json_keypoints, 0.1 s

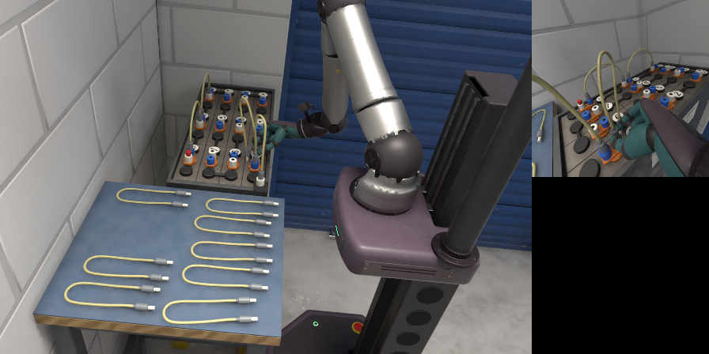R 342 -322 56, 62 42 -67, 59 -80 4, 4, tips 18 34 124, 17 61 125, 7 45 63, -11 43 55, -22 42 51. Base. Camera 331 764 792, -1 -79 -61, -99 -5 9
{"arm": {"points": [268.1, -372.3, 136.2, 334.9, -312.1, 55.8, 349.0, -331.2, 56.8], "thumb": [18.1, 34.0, 124.2], "index": [17.3, 60.6, 125.3], "middle": [6.7, 45.0, 62.9], "ring": [-10.6, 43.2, 55.4], "little": [-22.2, 41.6, 50.6]}, "base": [0.0, 0.0, 0.000]}

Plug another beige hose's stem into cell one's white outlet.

{"arm": {"points": [273.5, -374.2, 152.8, 338.1, -311.3, 72.5, 353.8, -332.5, 72.8], "thumb": [18.3, 32.3, 124.0], "index": [17.2, 62.6, 125.1], "middle": [6.5, 44.8, 62.7], "ring": [-10.8, 43.3, 55.3], "little": [-21.7, 41.5, 50.8]}}
